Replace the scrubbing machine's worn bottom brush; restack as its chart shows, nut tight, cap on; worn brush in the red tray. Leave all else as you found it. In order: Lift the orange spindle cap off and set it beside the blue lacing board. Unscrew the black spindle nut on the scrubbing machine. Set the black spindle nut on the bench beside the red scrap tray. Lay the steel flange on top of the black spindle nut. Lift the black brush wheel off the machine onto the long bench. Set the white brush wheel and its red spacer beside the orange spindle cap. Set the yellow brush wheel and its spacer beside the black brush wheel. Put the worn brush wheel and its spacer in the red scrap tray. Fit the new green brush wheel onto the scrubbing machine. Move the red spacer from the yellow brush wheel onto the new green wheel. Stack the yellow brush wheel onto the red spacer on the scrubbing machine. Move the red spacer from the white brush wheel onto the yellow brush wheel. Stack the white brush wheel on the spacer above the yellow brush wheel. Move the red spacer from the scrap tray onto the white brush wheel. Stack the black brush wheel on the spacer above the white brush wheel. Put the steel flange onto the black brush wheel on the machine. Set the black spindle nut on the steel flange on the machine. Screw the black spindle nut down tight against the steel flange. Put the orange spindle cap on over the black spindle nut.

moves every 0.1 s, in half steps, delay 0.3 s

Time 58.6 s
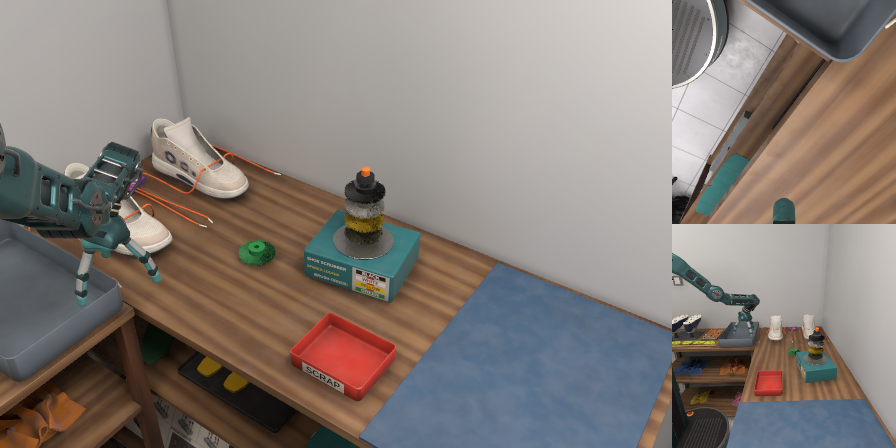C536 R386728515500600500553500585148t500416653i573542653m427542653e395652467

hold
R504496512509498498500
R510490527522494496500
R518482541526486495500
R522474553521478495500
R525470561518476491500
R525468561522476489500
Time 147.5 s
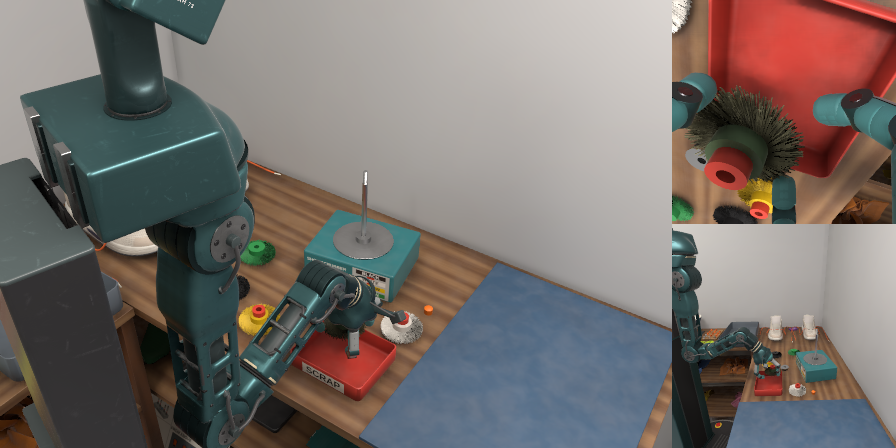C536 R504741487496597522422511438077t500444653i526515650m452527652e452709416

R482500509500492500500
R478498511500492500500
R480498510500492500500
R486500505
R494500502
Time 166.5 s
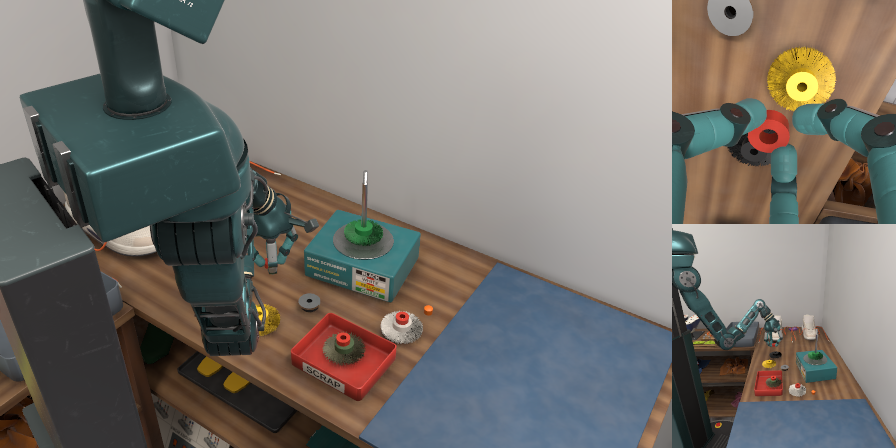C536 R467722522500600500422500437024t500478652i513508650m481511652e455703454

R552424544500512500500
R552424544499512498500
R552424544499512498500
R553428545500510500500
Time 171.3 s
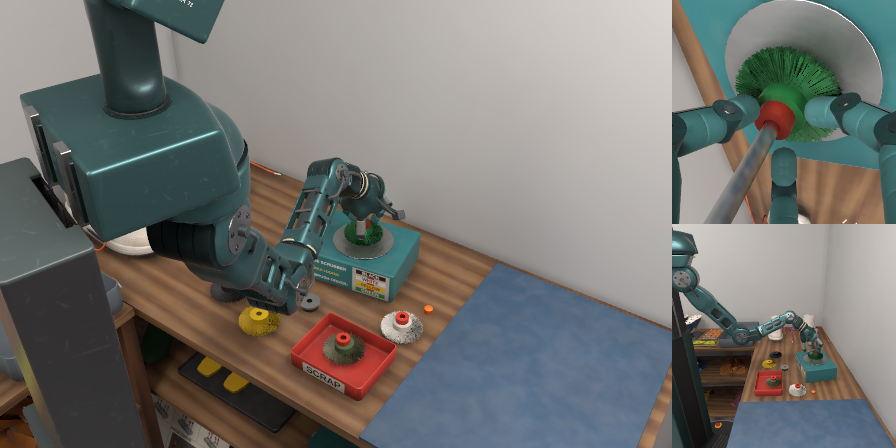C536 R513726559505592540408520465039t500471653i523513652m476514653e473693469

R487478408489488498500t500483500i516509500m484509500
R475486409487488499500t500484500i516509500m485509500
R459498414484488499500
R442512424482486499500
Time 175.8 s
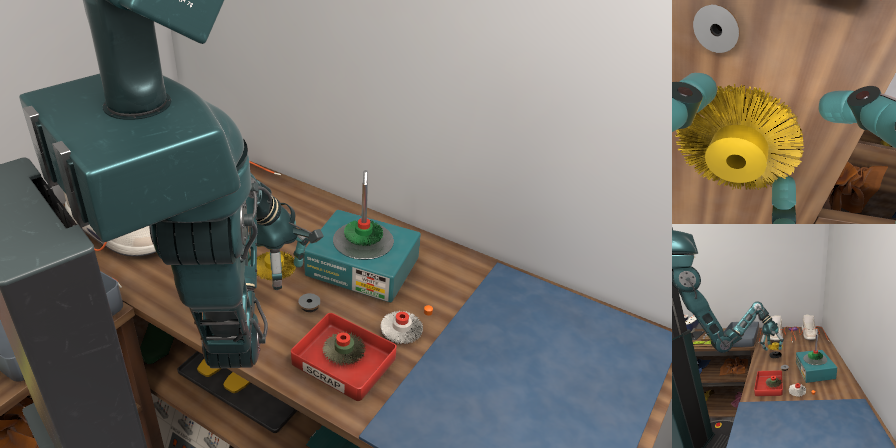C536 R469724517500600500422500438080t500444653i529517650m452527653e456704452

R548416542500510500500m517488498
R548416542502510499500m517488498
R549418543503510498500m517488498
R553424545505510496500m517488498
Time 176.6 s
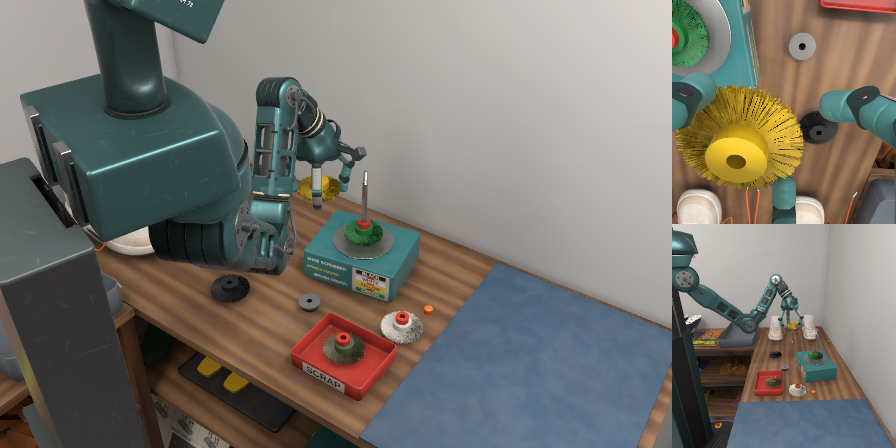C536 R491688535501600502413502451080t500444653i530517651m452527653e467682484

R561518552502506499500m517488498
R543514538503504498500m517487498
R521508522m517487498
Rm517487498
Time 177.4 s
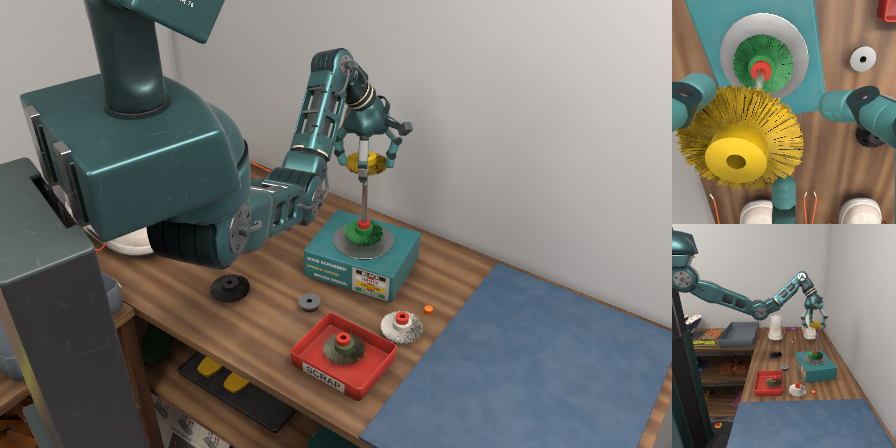C536 R513687554500600500408500461080t500444653i529517651m452527653e479664493

R498520501m517487498
R498526501m517487498
R498528501m516487498
R500528500m516487498
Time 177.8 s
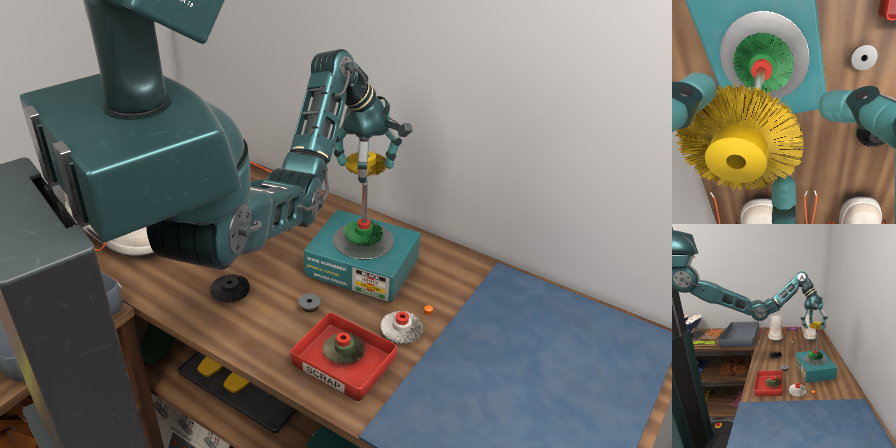C536 R513688554500600500408500461080t500444653i529517651m452527653e479665493

R500528500m516487498
R500528500m516487498
R500530500m516486498
R500538500m516486498
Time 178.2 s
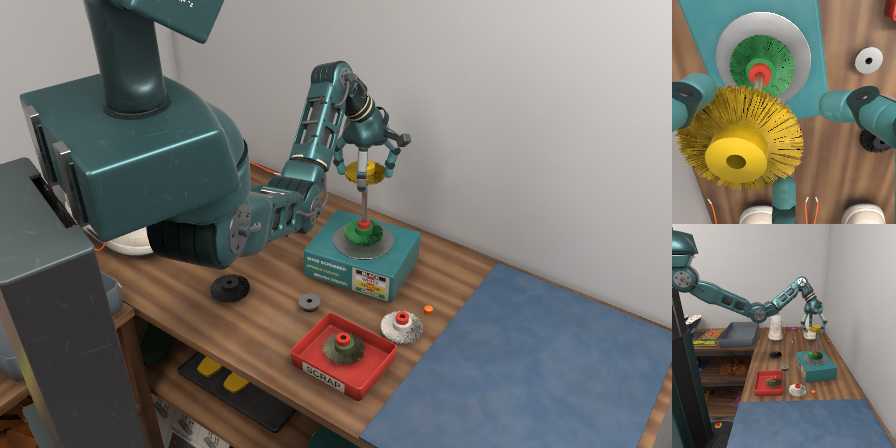C536 R512694554500600500408500461080t500444653i529517651m452527653e479668492

R500546500503500500500m516486498
R499552498512502499500m516486498
R500554497523502498500m516486498
R499554496529500496500m516486498
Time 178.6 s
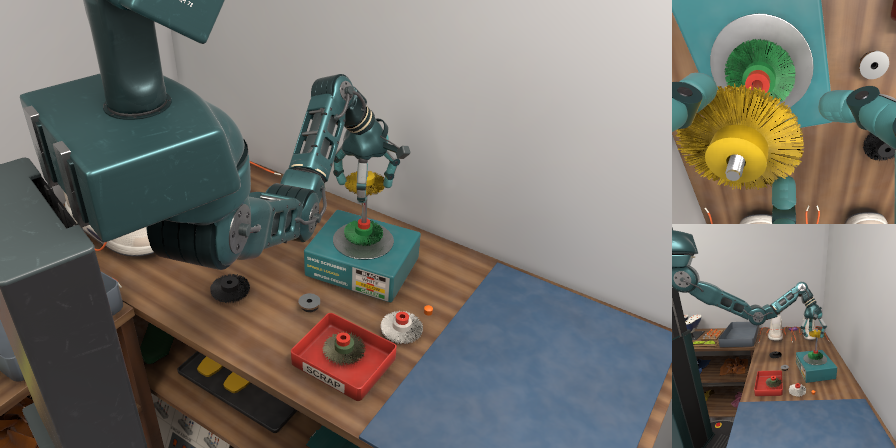C536 R513702554500600500408500461080t500444653i529517651m452527653e478671490

R499552496528500497500m516486498
R499554498516500498500m516486498
R500556500m516486498
R500544500m516486498
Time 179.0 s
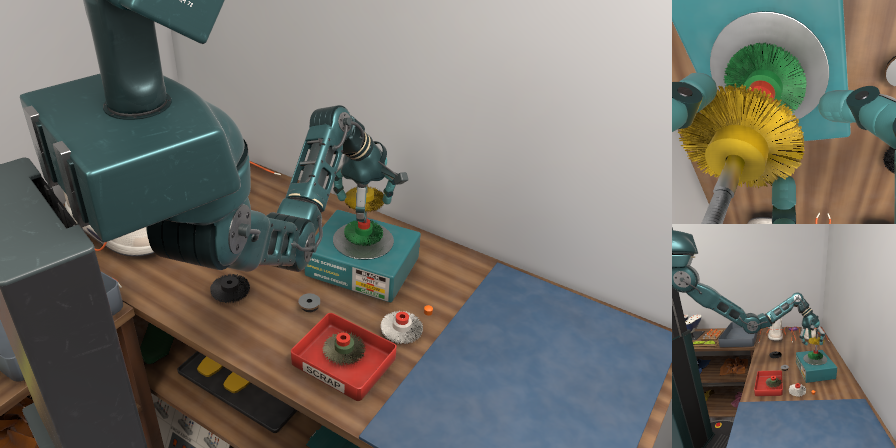C536 R512713554502599514408507462080t500444653i529517651m452527653e476682481

R500526500t500510500m512489499
R500512500t500503500m504496500
R500506500t500499500m499500500
Rt500499500i501501500m499501500
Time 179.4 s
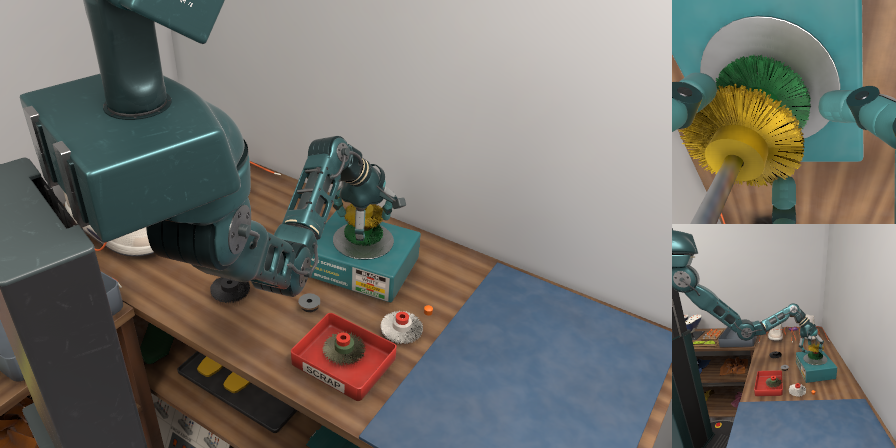C536 R512724554503598521408511462080t500444653i529517651m452527653e475688475

Rt500499500i502501500m499501500
Rt500498500i503502500m498501500
Rt500495500i507504501m495503500
Rt500491500i515509501m492504500
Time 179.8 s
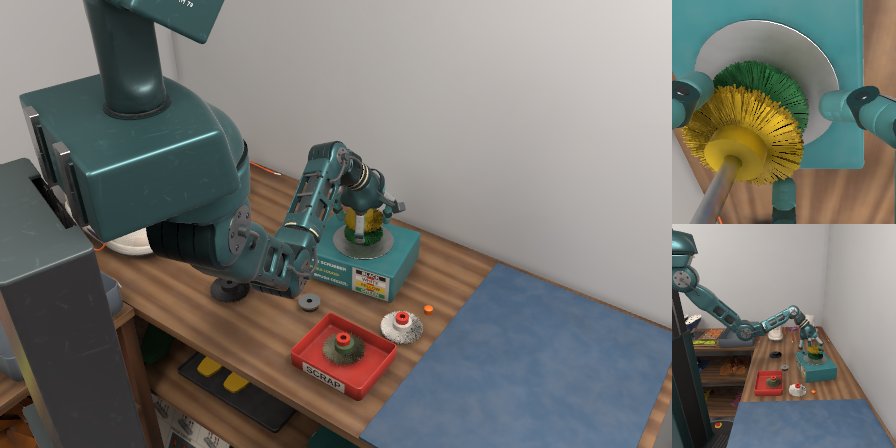C536 R512726554503598521408511462083t500442653i530517651m451528653e474689475

Rt500495500i519511501m495503500
Rt500499500i515509501m499500500
Rt500503500i509505500m503498500
R500488493t500504500
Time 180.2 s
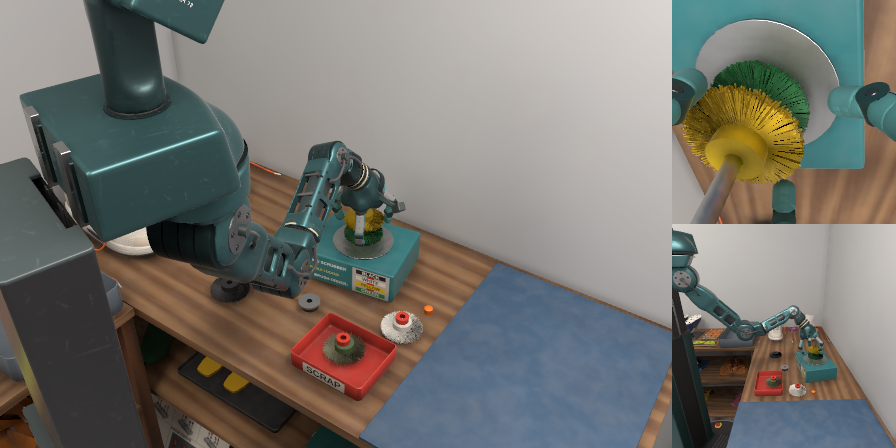C536 R512726554503598521408511462096t500437653i537522652m446531653e474689475

R499474481t500505500i499500500m501500500
R497468455498504501500t500509500i494496500m504498500
R494470428494508502500t500512500i490494500m509495500
R501480410491512504500i490494500m510494500
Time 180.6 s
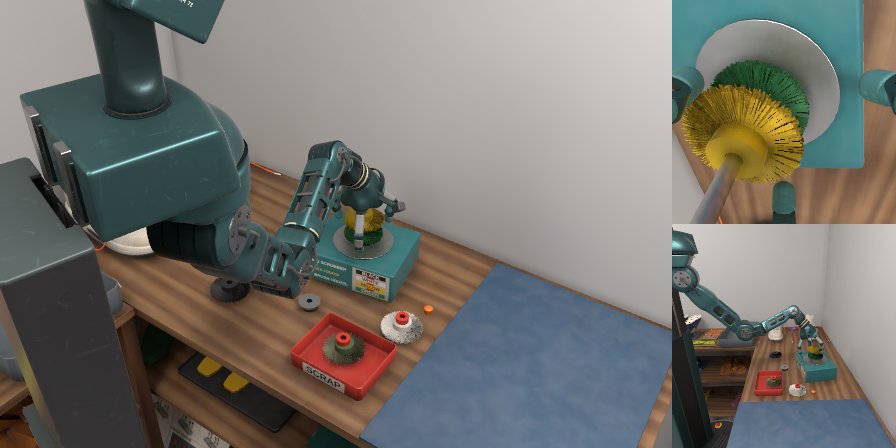C536 R512725554503598521408511462107t500437653i552530652m446531653e474689475

R512490402488516504500t500506500i490494500m510494500
R531510408487518502500t500503500i490494500m510494500
R547530418485518503500t500507500i490494500m510494500
R562548432486520505500t500512500i490494500m511494500
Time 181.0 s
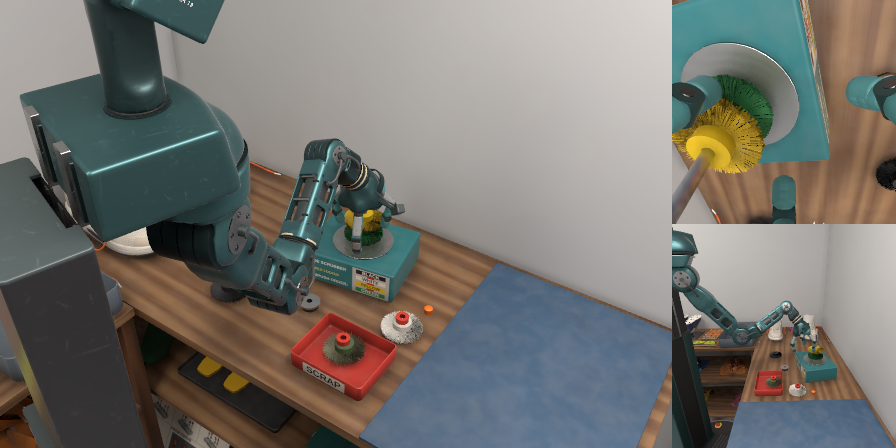C536 R512719540502598518406509467087t500449653i544525652m454527653e474694468

R569556445485520503500t500512500i490494500m511494500
R566566454487518502500t500513500i495497500m510494500
R559574462490514503500t500506500i496497500m505497500
R540570473493510500500t500506500m504498500
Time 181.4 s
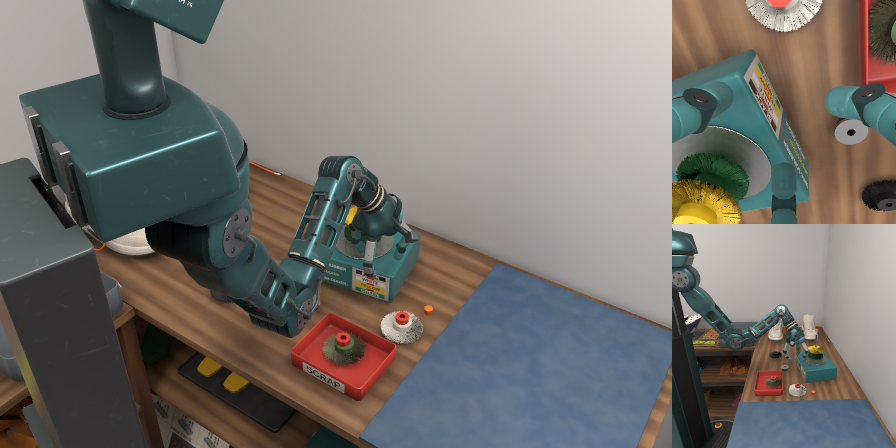C536 R521724522502600509402503480063t500457653i532518653m465520653e476698461

R519558486497506500500t500503499i495497499m504498499
R506538495t500502500i499500500m501499500
Rt500501500
Rt500501500
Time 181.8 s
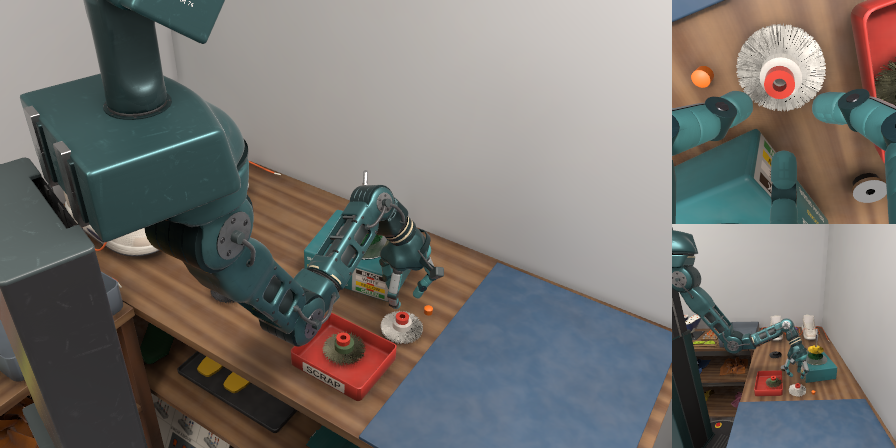C536 R533739513500600501400500491044t500469653i525515653m474515653e480698457

hold
hold
R500516503
R499536506497498500500
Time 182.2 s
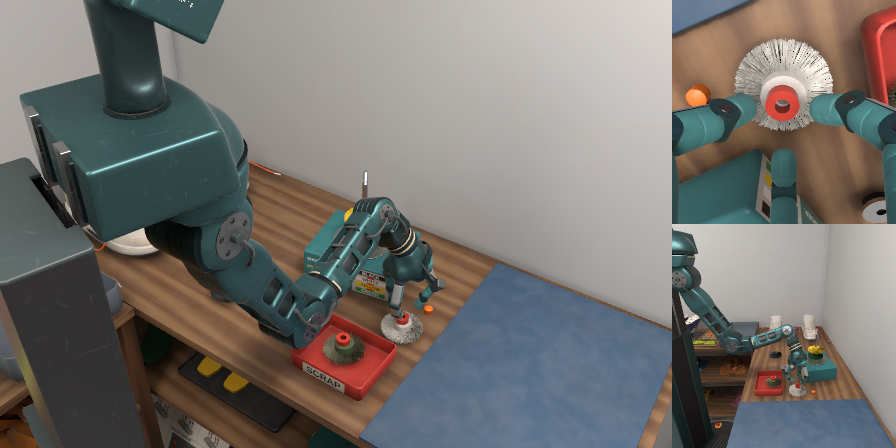C536 R533744512500600501400500492040t500471653i524514652m476514653e480699456

R499542506
R500534503500500500500t500501500i499499500m501499500
R500522500t500505500i496497500m505497500
R499512498
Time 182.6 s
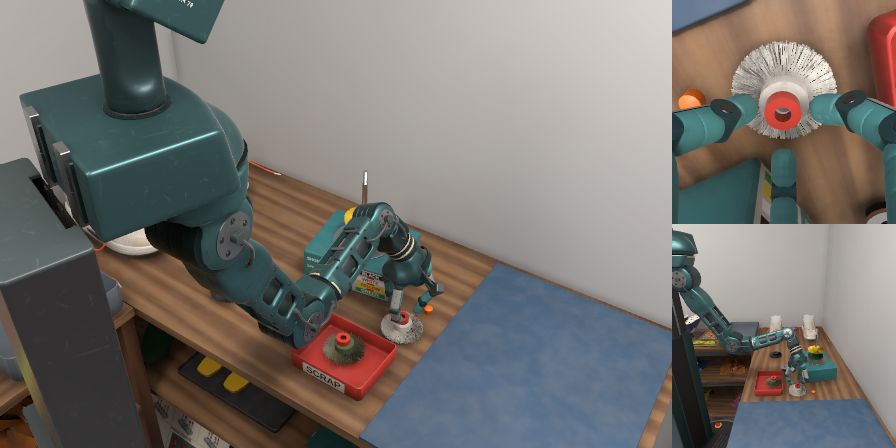C536 R533749513500600499400500491040t500472652i524514652m476514653e480698457

Rt500505500i496497500m505497500
R500500500t500505500i496497500m505497500
Rt500505500i496497500m505497500
Rt500505500i495497500m505497500
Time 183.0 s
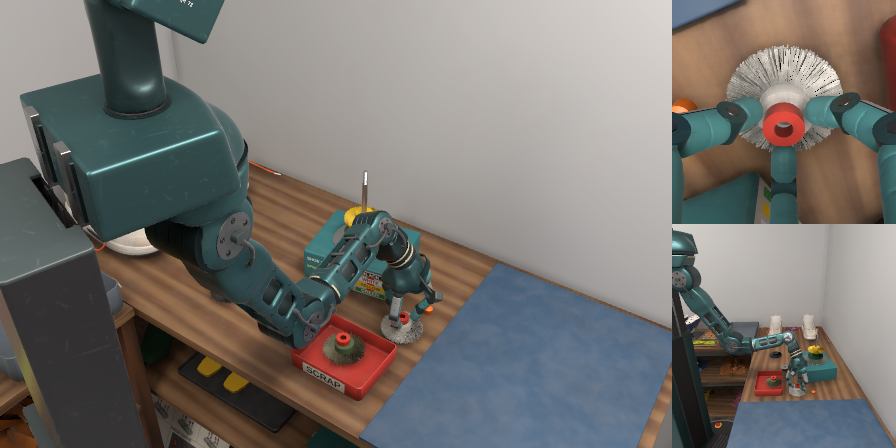C536 R533753513500600500400500491031t500476652i521512653m480512653e480699457

Rt500502499i497499498m503498498
Rt500504497i494496496m507496496
hold
Rt500504498m506497497
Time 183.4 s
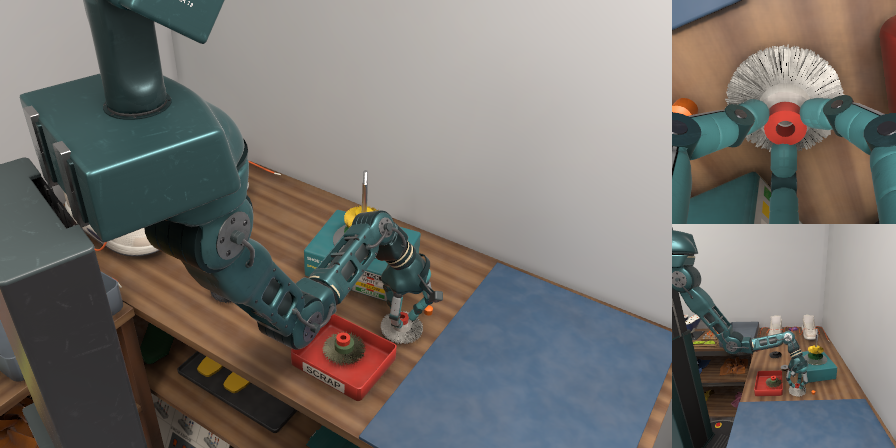C536 R533753513500600500400500491024t500480653i518510653m483510654e480699457

Ri495497498
R500484500
R500462500500498500500
R498434504500496500500
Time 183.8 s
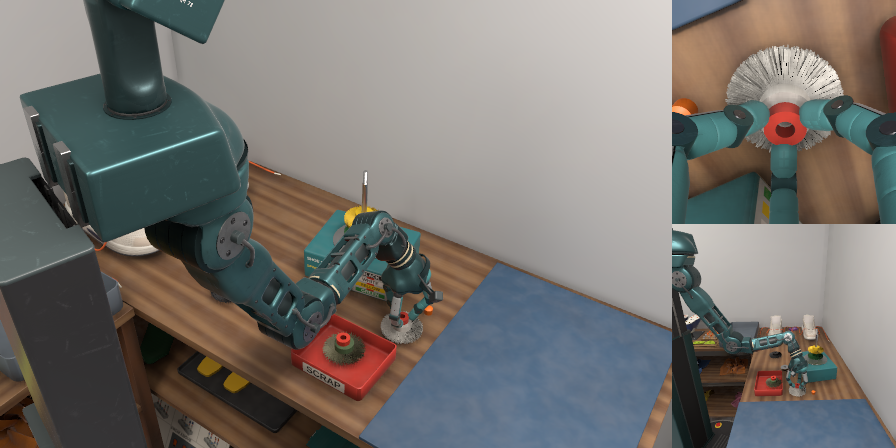C536 R533753513500600500400500491023t500480652i518510652m484509652e480699456

R496412508500494500500
R493402518500492500500
R491402524500492500500
R486404532500492500500
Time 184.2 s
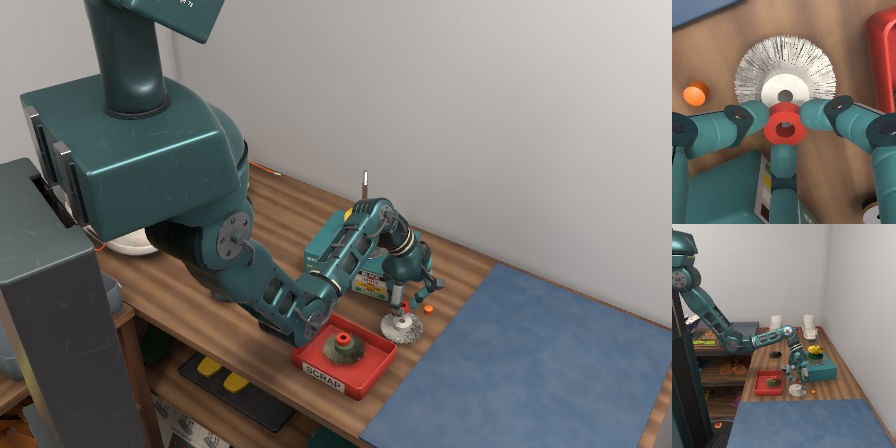C536 R533743514500600500401500489023t500480652i518510652m484509652e480698457

R484408539498490501500
R483410545498488501500
R482410546500488500500
R480410547500490500500
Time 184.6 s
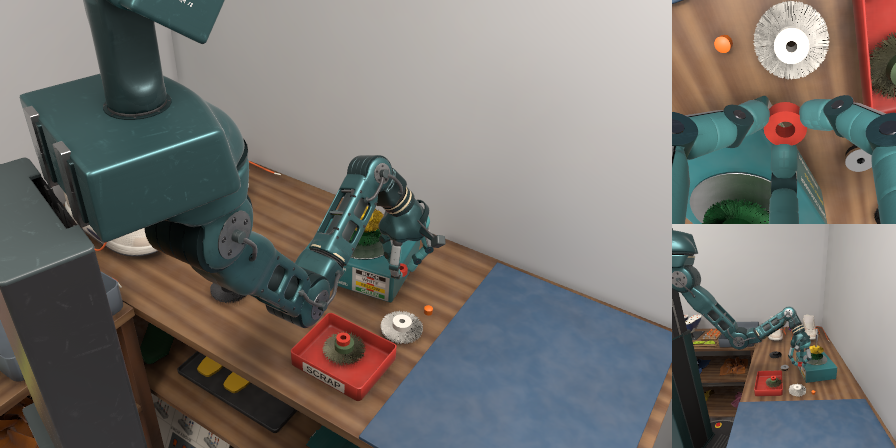C536 R531721519501600500401501483023t500480652i518510652m484509652e482694464

R482410546500490500500
R480412547500490503500
R479414550500490503500
R475434563500488500500
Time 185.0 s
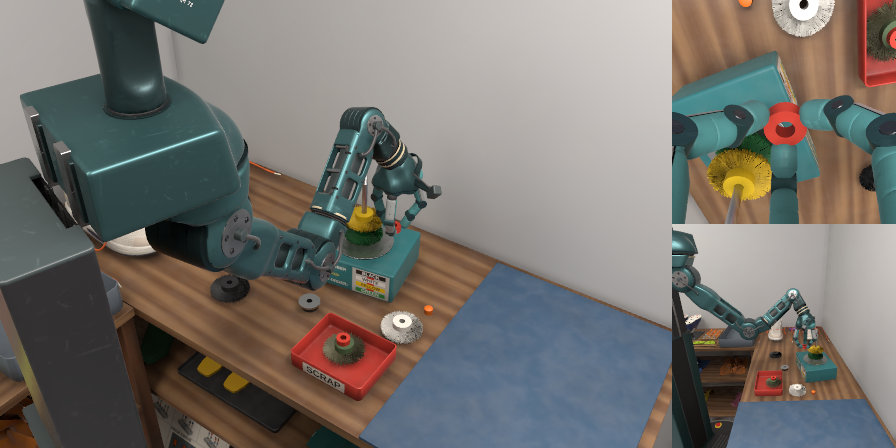C536 R527702530501600500403500475023t500480652i518510652m484509652e485684476

R468458575502490499500
R464486586500490500500
R462506590500492500500
R468516578503494500500
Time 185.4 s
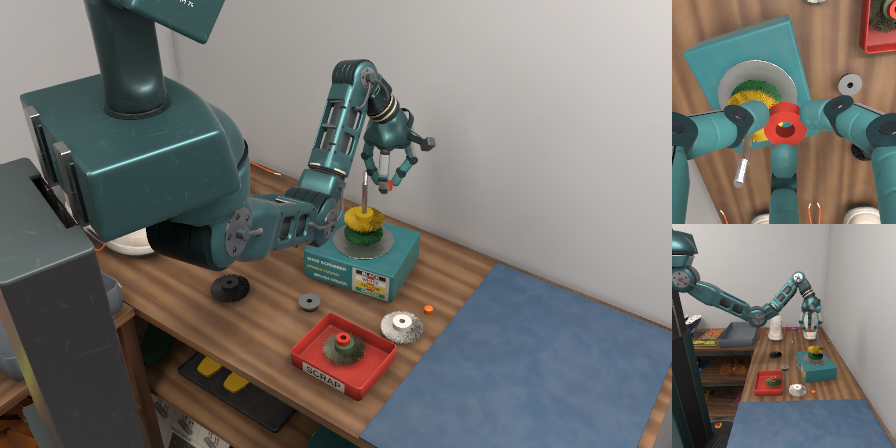C536 R522686542500600500406500467023t500480652i518510652m484509652e485670487

R477516559503496500500
R488510534
R497504512502498499500
hold
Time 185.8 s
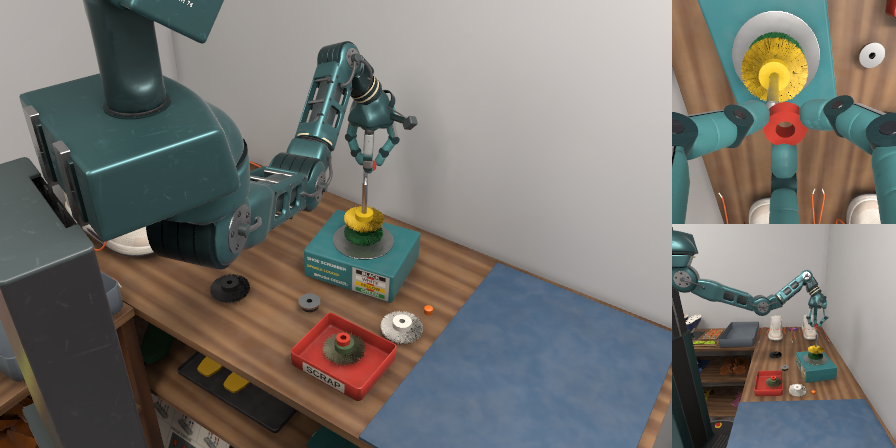C536 R515687560500600499408499462023t500480652i518510652m484509652e481659496

R499500498
hold
R500500500
R501508502
